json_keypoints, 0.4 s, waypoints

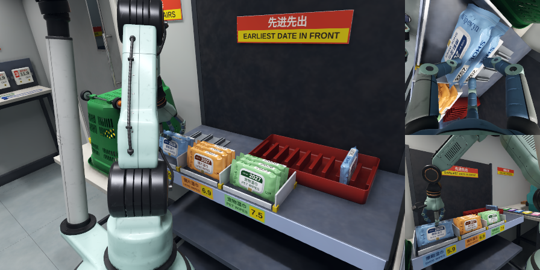R 371 342 103, 35 0 -94, 94 2 35, 46, tips 0 -31 147, 27 16 147, -27 15 147. Base. Camera -287 -429 556, 66 62 -43, 65 -75 -8
{"arm": {"points": [329.6, 342.0, 215.8, 340.1, 341.6, 91.7, 402.4, 343.2, 114.7], "thumb": [0.0, -31.4, 146.9], "index": [26.7, 15.8, 146.9], "middle": [-27.3, 15.3, 146.9]}, "base": [0.0, 0.0, 0.000]}

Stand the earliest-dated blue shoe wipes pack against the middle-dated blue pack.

{"arm": {"points": [321.0, 341.3, 216.3, 329.4, 341.2, 92.0, 392.4, 342.9, 114.2], "thumb": [0.0, -31.8, 146.3], "index": [26.6, 15.8, 147.0], "middle": [-27.2, 15.2, 146.9]}, "base": [-0.6, 0.3, 0.000]}
